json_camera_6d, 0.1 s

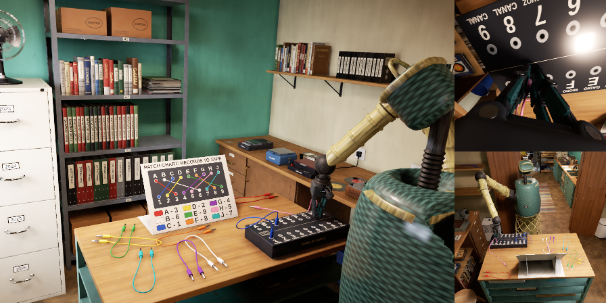R 397 264 1657, -4 91 42, -100 -4 -2, 12. Camera 1575, 5 -96 -26
{"arm": {"position": [0.397, 0.264, 1.657], "rotation": [-0.001, 0.421, -0.907, -0.999, -0.038, -0.017], "gripper": 0.012}}

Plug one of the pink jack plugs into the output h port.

{"arm": {"position": [0.396, 0.265, 1.658], "rotation": [-0.001, 0.422, -0.907, -0.999, -0.037, -0.016], "gripper": 0.024}}
